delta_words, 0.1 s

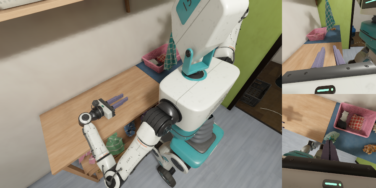R 189 356 813, -25 97 6, 65 12 75, 2. L -163 600 507, 65 24 72, 74 1 -67, 33. Base. Camera 773, -7 75 66, 100 9 0

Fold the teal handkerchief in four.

R left 15 near 11 tipaway 1 ccw 7 close 2 L right 0 B500500500
